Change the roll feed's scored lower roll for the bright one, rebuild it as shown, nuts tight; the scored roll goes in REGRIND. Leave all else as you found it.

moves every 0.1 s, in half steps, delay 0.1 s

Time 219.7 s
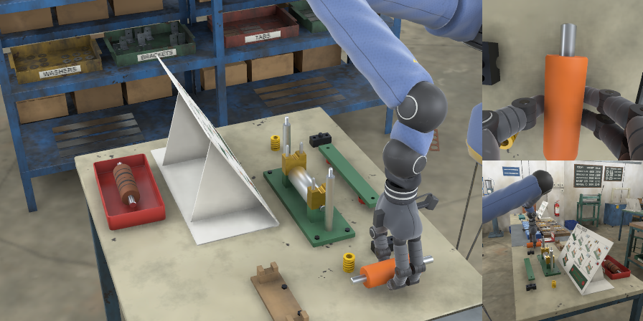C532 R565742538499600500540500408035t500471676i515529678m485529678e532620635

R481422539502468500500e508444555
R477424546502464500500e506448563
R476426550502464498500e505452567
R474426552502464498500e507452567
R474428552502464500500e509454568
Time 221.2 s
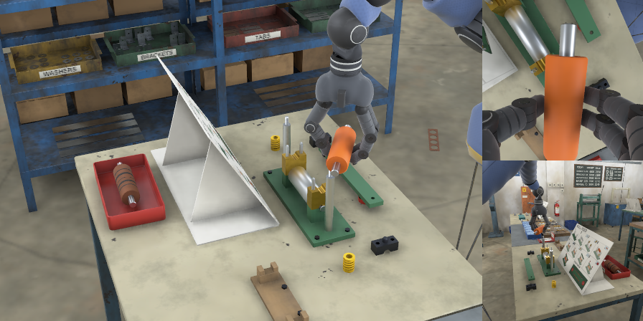C532 R540702585499600500599501484035t500471676i515529678m485529678e538592691

R462496580500464500500e501504578
R462502578502464500500e502508572
R466512570502466502500e500514564
R470526559502468502500e494520552
R479542540502470500500e487526532
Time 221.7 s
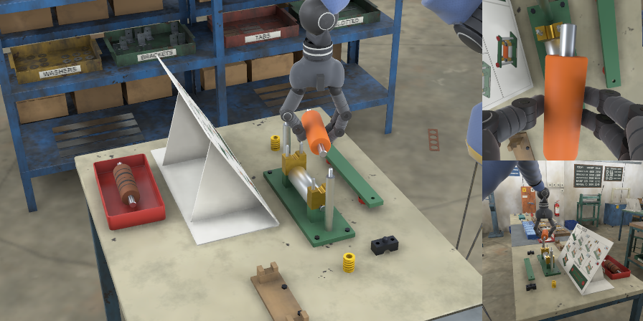C532 R529707604499600500599501517035t500471676i515529678m485529678e538595711

R491560523502470500500e479530510
R498560508502474502500e478528499
R502542502500484502500e482522496
R504520501500494500500e490514500
R504504501e496508501
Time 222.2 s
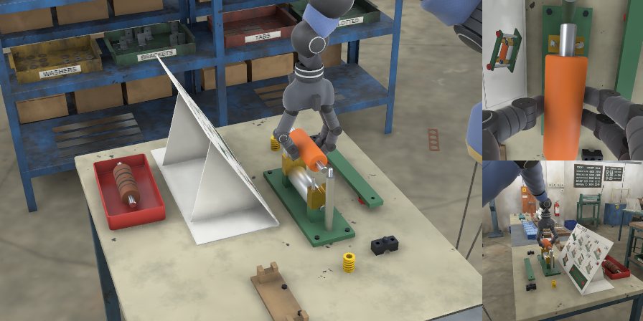C532 R528720606499600500595500532035t500471676i515529678m485529678e534600711

hold
R502494498
hold
R502502498
R502516498
R502526498
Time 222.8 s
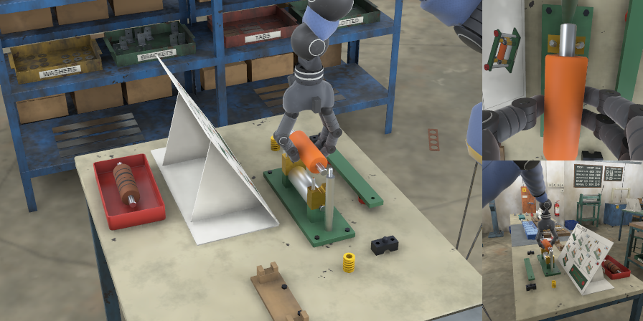C532 R528722606499600500595500532035t500471676i515529678m485529678e533602711

R502528498
R504524499
R504516499
R502506498
hold
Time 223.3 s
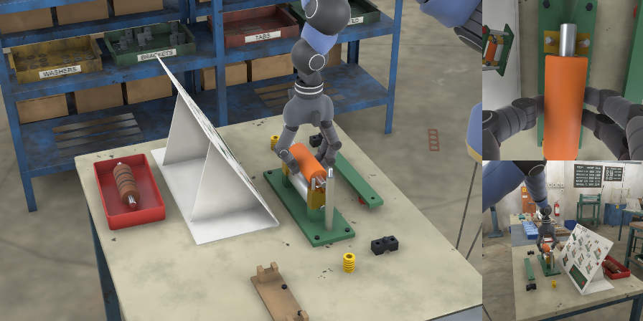C532 R528729606499600501595500532035t500471676i515529678m485529678e530605709

hold
hold
R502502498
R502510498e496506499
R504512501e494508499
R504510501e494510501
